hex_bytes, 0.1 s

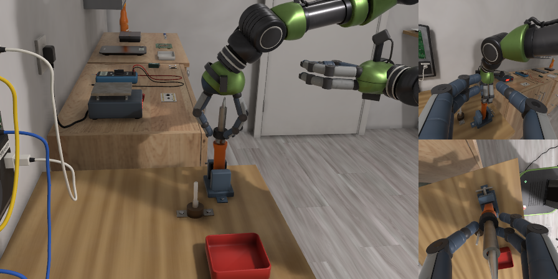R 37 344 837, -1 100 -1, 100 1 -2, 28, tips 0 -25 144, 12 27 148, -12 14 144. L 200 184 775, -92 -1 39, 39 0 92, 26, tips 0 22 145, 12 -21 146, -12 -21 146. Camera 491, 1 40 92, 100 -4 0

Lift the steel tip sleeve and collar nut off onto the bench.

8047FF8018008007FFB1580081C80780080080080082A8027FF805802801800800CBD800800800800800800800800800
